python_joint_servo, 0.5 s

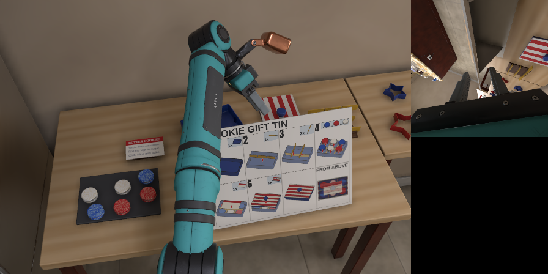R joints 3 7 75 -40 109 49, 657 -168 294, -26 -59 -76, 81 30 -50, 41. Base. Camera -118 -65 1088, 65 4 -76, 2 -100 -3
arm.servo_j([0.055, 0.119, 1.308, -0.694, 1.908, 0.863])
arm.gripper.move(0.041)
base.move(0.000, 0.000, 0.000)

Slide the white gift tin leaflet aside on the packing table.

arm.servo_j([0.094, 0.129, 1.315, -0.774, 1.882, 0.920])
